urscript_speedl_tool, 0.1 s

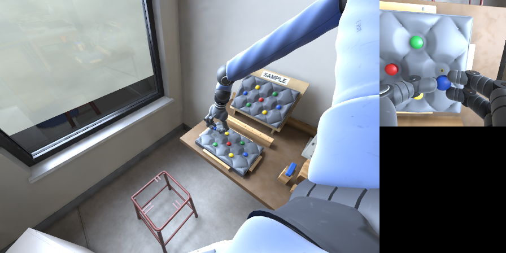R 153 683 666, -3 100 3, -72 -4 69, 14, tips 0 -20 158, 15 16 160, -15 16 161. Base. Head -25 44. Camera 766, 0 70 71, 100 0 0

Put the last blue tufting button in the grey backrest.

speedl(in_tool([0.000, 0.000, 0.000, 0.00, 0.00, 0.00]), a=5)
rq_move(255)
set_thumb([0.000, 0.000, 0.000])
set_index([0.000, 0.000, 0.000])
set_middle([0.000, 0.000, 0.000])
set_base([0.000, 0.000, 0.00])
set_head([0.00, 0.00])
